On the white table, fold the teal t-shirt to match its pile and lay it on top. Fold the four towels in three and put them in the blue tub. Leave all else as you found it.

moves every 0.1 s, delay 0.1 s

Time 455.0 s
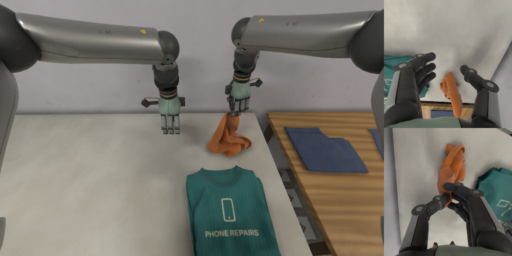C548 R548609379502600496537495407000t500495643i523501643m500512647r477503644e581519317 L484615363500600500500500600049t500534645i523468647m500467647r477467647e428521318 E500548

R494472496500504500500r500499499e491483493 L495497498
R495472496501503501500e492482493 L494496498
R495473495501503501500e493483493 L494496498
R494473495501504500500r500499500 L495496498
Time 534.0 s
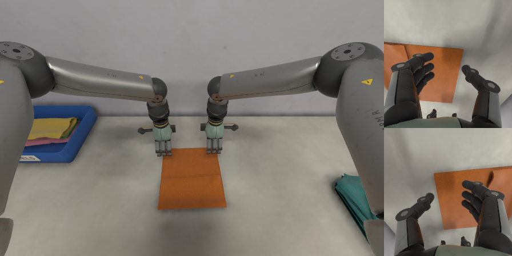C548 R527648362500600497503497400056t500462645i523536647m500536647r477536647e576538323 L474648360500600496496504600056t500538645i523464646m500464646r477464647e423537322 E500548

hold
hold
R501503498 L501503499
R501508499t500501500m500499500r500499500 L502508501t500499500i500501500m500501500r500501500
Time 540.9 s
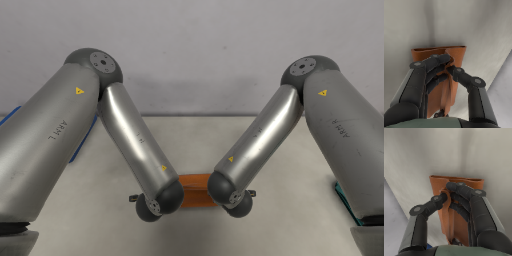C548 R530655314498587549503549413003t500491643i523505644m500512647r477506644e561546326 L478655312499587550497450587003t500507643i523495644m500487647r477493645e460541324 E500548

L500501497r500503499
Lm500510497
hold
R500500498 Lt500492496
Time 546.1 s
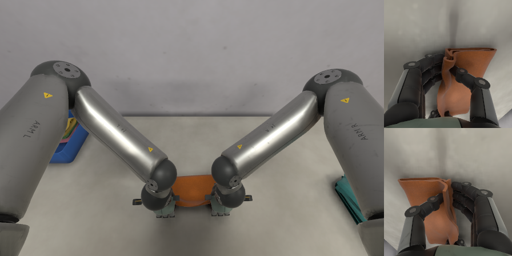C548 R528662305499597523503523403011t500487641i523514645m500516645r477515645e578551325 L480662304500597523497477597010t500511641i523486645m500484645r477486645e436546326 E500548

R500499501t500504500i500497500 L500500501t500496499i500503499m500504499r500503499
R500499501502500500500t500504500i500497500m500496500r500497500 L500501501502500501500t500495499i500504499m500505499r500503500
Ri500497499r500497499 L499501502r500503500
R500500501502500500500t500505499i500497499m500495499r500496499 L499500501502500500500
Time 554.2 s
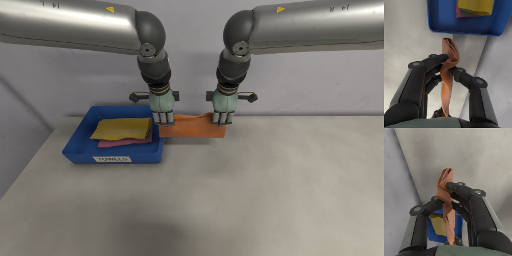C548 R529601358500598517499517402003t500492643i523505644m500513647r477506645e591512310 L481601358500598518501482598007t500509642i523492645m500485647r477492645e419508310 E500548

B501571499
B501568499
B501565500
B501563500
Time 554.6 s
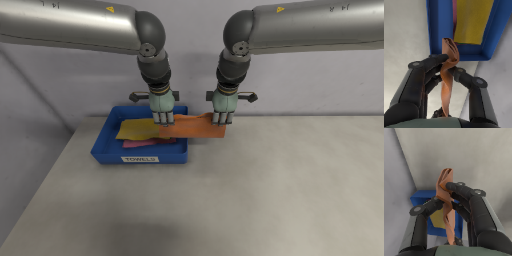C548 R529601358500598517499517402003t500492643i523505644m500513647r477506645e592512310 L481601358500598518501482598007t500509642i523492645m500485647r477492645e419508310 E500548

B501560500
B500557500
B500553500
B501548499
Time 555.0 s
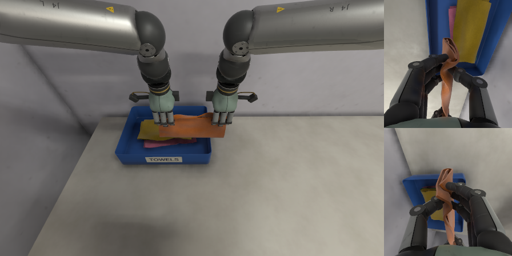C548 R529601358500598517499517402003t500492643i523505644m500513647r477506645e592512310 L481601358500598518501482598007t500509642i523492645m500485647r477492645e419508310 E500548

B501543499
B500538500
B500532500
B500527500
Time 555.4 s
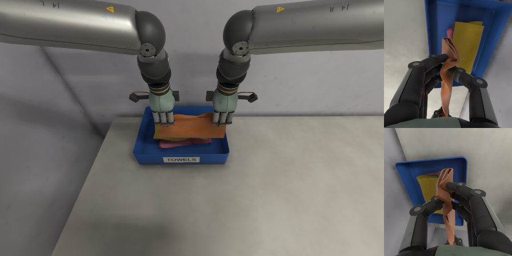C548 R529601358500598517499517402003t500492643i523505644m500513647r477506645e592512310 L481601358500598518501482598007t500509642i523492645m500485647r477492645e419508310 E500548

B500521500
B500515500
B501510500
hold
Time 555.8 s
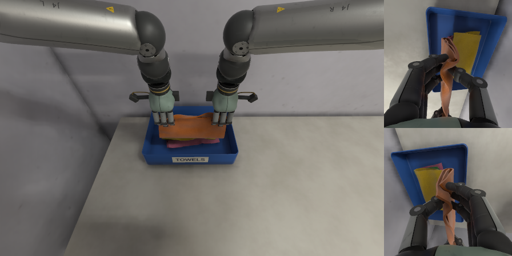C548 R529601358500598517499517402003t500492643i523505644m500513647r477506645e592512310 L481601358500598518501482598007t500509642i523492645m500485647r477492645e420508310 E500548

hold
hold
hold
hold
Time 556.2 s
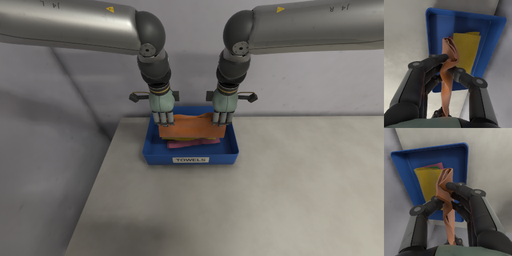C548 R529601358500598517499517402003t500492643i523505644m500513647r477506645e591512310 L481601358500598518501482598007t500509642i523492645m500485647r477492645e419508310 E500548

hold
hold
hold
hold
R500499505501500500500 L500499505
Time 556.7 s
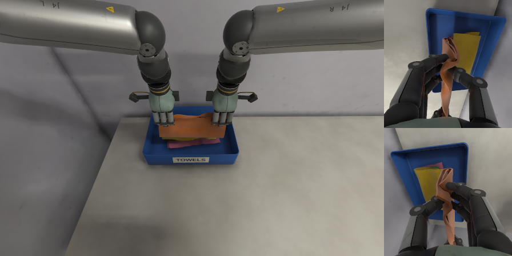C548 R529601358500598517499517402003t500492643i523505644m500513647r477506645e591512310 L481601358500598518501482598007t500509642i523492645m500485647r477492645e419508310 E500548

R499499511 L499499511501500500500
R498500514501500500500 L498500514
R498500515502500500500 L498500515502499500500
R498500516503500500500 L498500515503499500500
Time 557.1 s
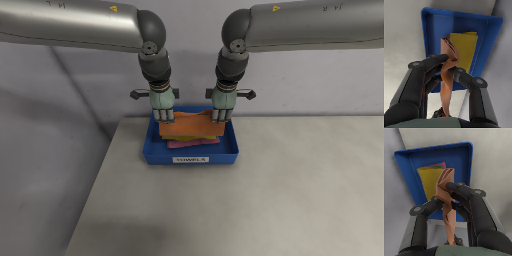C548 R528601363500598519499519402003t500492643i523505644m500513647r477506645e589513311 L481601363500598519501481598007t500509642i523492645m500485647r477492645e421509311 E500548

R498500516503500500500 L498500515503500500500
R499500517 L498500516503500500500
R499500518503500500500 L498500518
R498501519504499500500 L498501518503500500500
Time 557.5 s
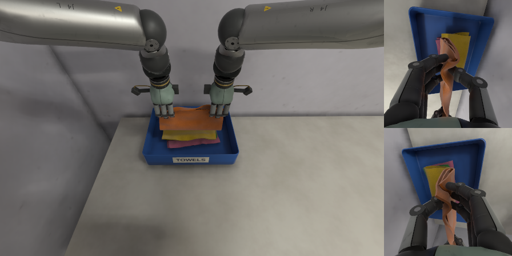C548 R528602371500598522500522402003t500492643i523505644m500513647r477506645e585514313 L480602371500597522500478597007t500509642i523492645m500485647r477492645e422511312 E500548

R498501519503499500500 L498501518504500500500
R498501518503500500500 L498501518504500500500
R499502519504500500500 L498502519503499500500
R499502520504500500500 L499503519503499500500
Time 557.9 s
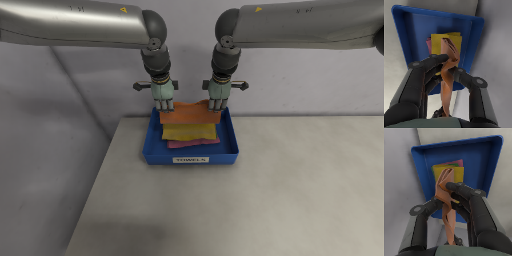C548 R527603380500597526500526403003t500492643i523505644m500513647r477506645e582516315 L479602380500596527500473596007t500509642i523492645m500485647r477492645e425513314 E500548

R499503520504500500500i500498500 L499502519504500500500
R499504520504500500500 L499503520505500500500e509504504
R499504520504500500500 L499505520505500500500
R499506522505500500500t500509496r500497499e488507505 L499506522505500500500
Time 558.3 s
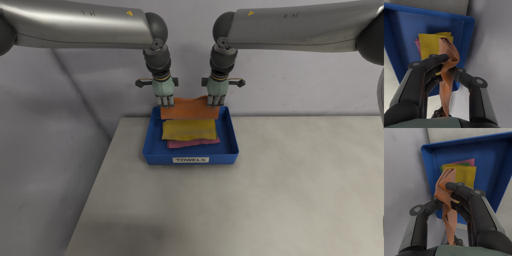C548 R527604389500595531501531405004t500491643i523504645m500513647r477506645e578518317 L479604389500595532499468595006t500509642i523492645m500485647r477492645e428514315 E500548

R499510523506500500500 L498509523505500500500
R499512522506499500500 L499512522505500500500t500493497
R500514520505500500500 L499514520505500500500
R500515515505500501500m500490497 L499515514505500500500
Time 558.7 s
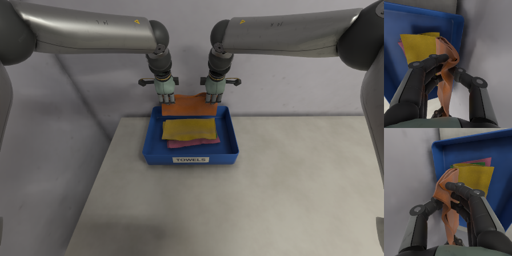C548 R527609400500592538501538408003t500491643i523504645m500513647r477506645e574523319 L478609399500593538499462593006t500509642i523492645m500485647r477492645e431520318 E500548

R499517508505500501500 L499517508505500500500
R500519503504500500500 L500519503504500500500
R500522500504500500500 L500522500504500500500
R500523498503500500500 L500523499
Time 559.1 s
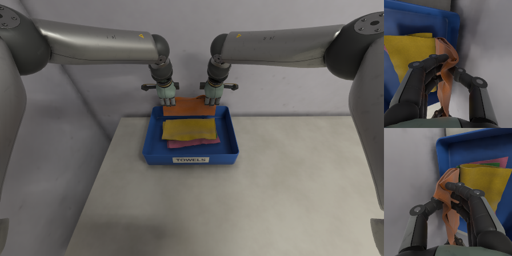C548 R526617404500590544501544410003t500491643i523504645m500512647r477505645e575528321 L478617403500590543499457590006t500509642i523492645m500485647r477492645e431525320 E500548

R500521497502500500500r500497499 L500522497503500500500
R500519492502500500500 L500519491e493518504
R500517486503500500500 L500517486502500500500
R501515481 L500515482502500500500
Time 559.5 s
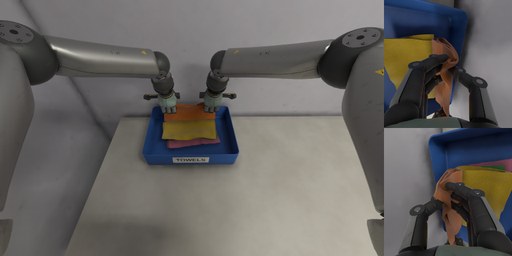C548 R526627402500589546501546411003t500491644i523504645m500512647r477505645e577533322 L478627401499589547499453589006t500509643i523492644m500485647r477492645e428531321 E500548

R501514480502500500500 L500514480502500500500
R501513481 L500513481502500500500
R501513482501500500500e504504500 L500513482
R500511483502500500500e503503500 L500511483501500500500
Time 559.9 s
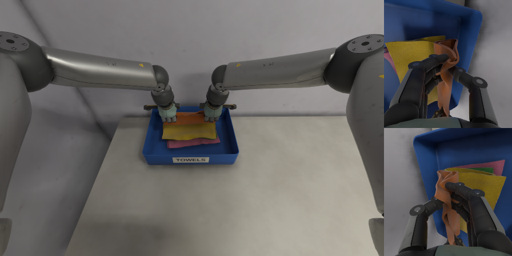C548 R526633394500587549501549413003t500491644i523504645m500512647r477505645e580534322 L478633394499587549499451587006t500509643i523492644m500485646r477492645e424533322 E500548

R500510484e503504500 L500510483502500500500
R500510484501500500500 L500509483502500500500
R500509484501500500500 L500509484
R501508484502500500500 L500508485501500500500
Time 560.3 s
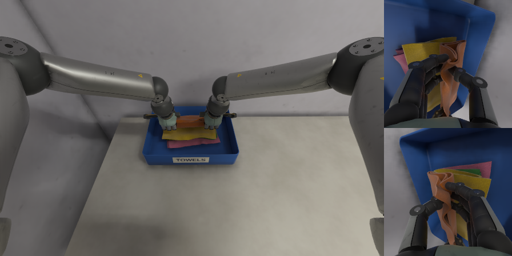C548 R526638388500586551501551414003t500491644i523504645m500512647r477505645e582536322 L478638387500586551499449586006t500509643i523492644m500485646r477492645e422535321 E500548

R501507485 L500507485502500500500
R500506486501500500500 L500506486
R500505487501500500500 L500505487501500500500
R500502491501500500500 L500502492
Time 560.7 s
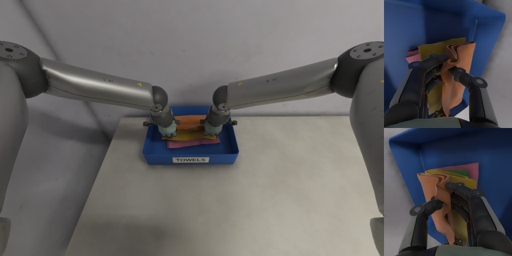C548 R526642382499585552501552415003t500491644i523504645m500512647r477505645e584537321 L478641381500585552499448585006t500509643i523493644m500485646r477492645e421537321 E500548

hold
L500499499
hold
hold
R500499493498500500500 L500499494499500500500
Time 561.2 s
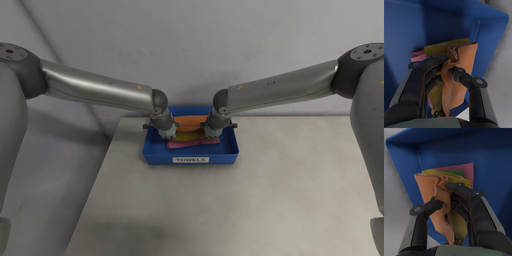C548 R526642380499585553501553415003t500491644i523504645m500512647r477505645e584537321 L478642380500585553499447585006t500509643i523493644m500485646r477492645e421537321 E500548

R500499488496500500500 L500499490497500500500
R501499489496500500500t500506497i500501500m500493498r500499500 L500498491496500500500
R501498494497500500500t500501500i500505501m500496499r500504501 L500498495496500500500t500493498i500501500
R500498497497500500500t500493501i500511502m500502499r500509501 L500499497496500500500t500496499i500499500m500506498r500500501
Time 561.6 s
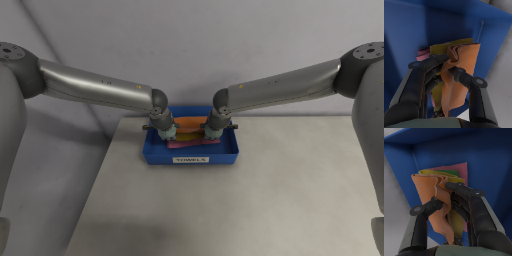C548 R526642377499587549501549413004t500491644i523504645m500512647r477505645e585536321 L478642377500587549499451587006t500509643i523493644m500485647r477492645e420536321 E500548

R500499497496500500500t500496501i500507501m500499499r500506501 L500499497497500500500t500502501i500496501m500502499r500496501
R500499496496500500500t500492501i500507501m500502499r500508501 L500498496497500500500t500510502i500490502m500497500r500491502
R500498496497500500500t500496501i500503501m500501500r500503501 L500498496497500500500t500507502i500495502m500501500r500495501
R500498496497500500500t500494500i500505500m500504500r500505500 L500498496496500500500t500510502i500493501m500498500r500494501
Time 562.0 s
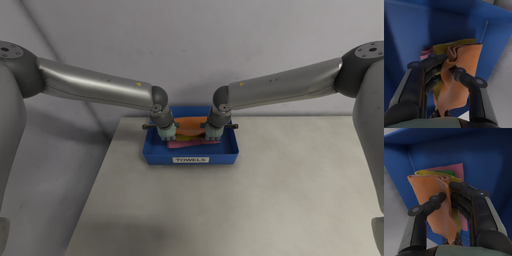C548 R526642375499590544501544410010t500485645i523513646m500513646r477513646e585536321 L478642376500590544499456590012t500513644i523487646m500484647r477487646e420536321 E500548

R500498496497500500500t500498500i500502500m500502500r500501500 L500499497496500500500t500504501i500498500m500499500r500498500
R500498497497500500500t500496500i500505500m500505500r500504500 L500499497497500500500t500505500i500495500m500496500r500495500
R500499497496500500500t500499500i500502500m500502500r500502500 L501499496497500500500t500501500i500499500m500499500r500499500
R500499497496500500500t500496500i500505500m500505500r500505500 L501498496497500500500t500504500i500496500m500496500r500496500
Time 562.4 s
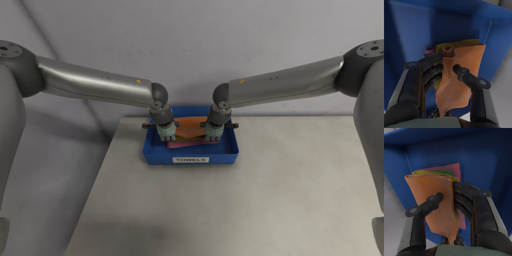C548 R526642374499592539501539408018t500481645i523517646m500517646r477516647e584536321 L478642375500592540499460592020t500520645i523483646m500482647r477483647e420535321 E500548

R500499496496500500500t500499500i500501500m500501500r500502500 L500498496496500500500t500501500i500499500m500499500r500499500
R500497495496500500500t500495500i500504500m500504500r500504500 L500497495495500500500t500505500i500495500m500496500r500495500
R499494493494500500500t500498500i500501500m500501500r500501500 L500495494494500500500t500501500i500499500m500499500r500499500
R500494492493500500500t500495500i500505500m500504500r500504500e495494500 L500494493493500500500t500504500i500496500m500496500r500496500
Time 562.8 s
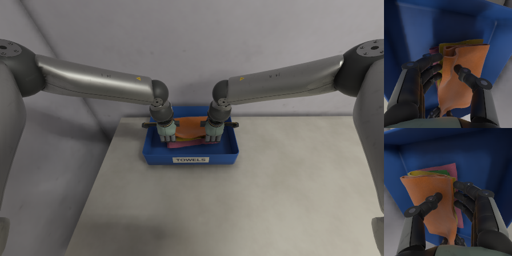C548 R526641373499594533501533406024t500479645i523520646m500520646r477520647e584535321 L478641373500594533499467594025t500522645i523480646m500480647r477480647e421535321 E500548

R500494493493500500500t500499500i500502500m500501500r500501500e495494500 L500494492493499500500t500501500i500499500m500499500r500499500
R500494493493500499500t500496500i500505500m500504500r500504500e495498501 L500494492493499500500t500504500i500496500m500496500r500496500
R500495493493500499500t500499500i500501500m500501500r500501500e496500501 L500494493493500500500t500501500i500499500m500499500r500499500
R500495493493500500500t500495500i500504500m500505500r500505500e496500501 L500495493493500500500t500504500i500496500m500496500r500496500
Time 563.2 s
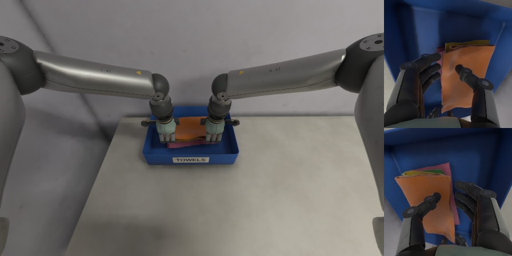C548 R526639370500597523501523403029t500476645i523523647m500523646r477523647e583533321 L478639370500597523499477597030t500525645i523477647m500477647r477477647e422533321 E500548

R500494494494500500500t500493500i500506500m500507500r500507500 L500495494494500500500t500507500i500493500m500493500r500493500
R500496495496500500500t500490500i500510500m500510500r500510500 L500496496496500500500t500510500i500490500m500490500r500490500
Rt500490500i500510500m500510500r500510500 Lt500511500i500490500m500490500r500490500
hold
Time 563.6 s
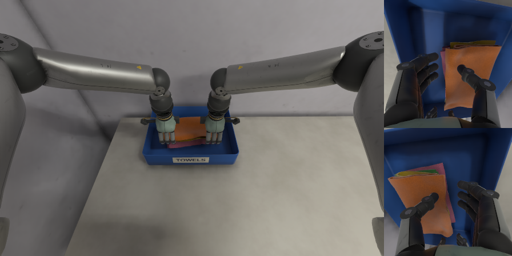C548 R526638368500599515501515401044t500469645i523530647m500530647r477530647e582533321 L478638368499599516499484599044t500531645i523470647m500469647r477469647e422533321 E500548

hold
hold
R500492499 L500491499
R501483498t500499500 L499483498e500489497
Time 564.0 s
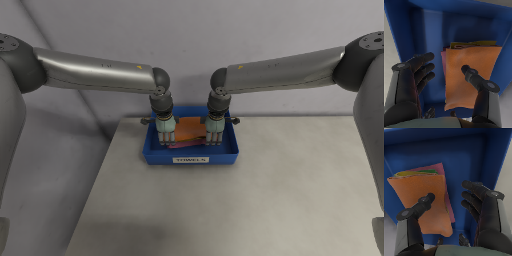C548 R526637367500599515501515401054t500463645i523535647m500535646r477535647e582532321 L478637368499599515499485599055t500537645i523465647m500465647r477465647e422532321 E500548

R502477496 L499478496e497485495
R502475494t500498500i500501500m500501500r500501500 L498475494t500501500i500498500m500498500r500498500
R504474492t500495500i500505500m500505500r500505500 L497474491t500505500i500495500m500495500r500495500
R506473489t500498500i500502500m500501500r500502500 L495473488t500501500i500498500m500498500r500498500
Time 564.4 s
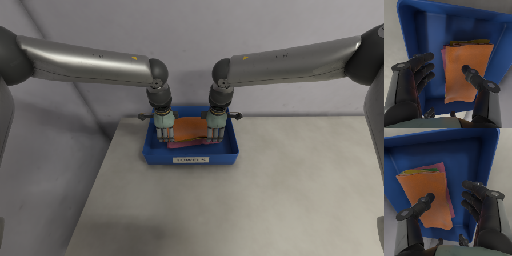C548 R527628366500599516501516401055t500462645i523536647m500536646r477536647e585526318 L477627366500599516499484599056t500538645i523464647m500464647r477464647e420525318 E500548

R508473484t500496500i500504500m500504500r500504500 L492473484499501500500t500504500i500496500m500496500r500496500
R510475480t500499500i500501500m500501500r500501500 L490475480t500501500i500499500m500499500r500499500
R512477476t500495500i500505500m500505500r500505500 L488478476t500505500i500495500m500495500r500495500
R514480473499501500500t500498500i500501500m500501500r500501500e517486487 L487480473t500502500i500499500m500499500r500499500
